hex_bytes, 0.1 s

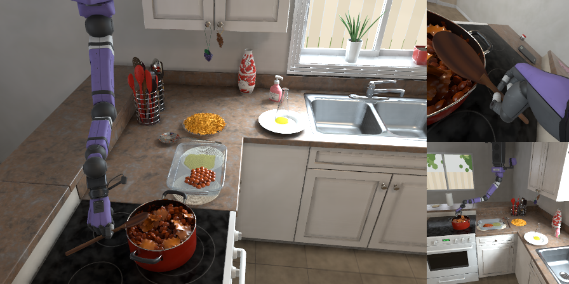R -353 938 841, 9 100 0, 13 -2 -99, 0, tips 18 37 105, 19 56 103, 7 33 70, -8 29 64, -17 31 56. Base. Camera 1032, 0 55 83, 100 0 0

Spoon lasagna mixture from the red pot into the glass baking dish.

80C8197A77D67737F6FFF800800800800800800800800800800800800800800800800800800
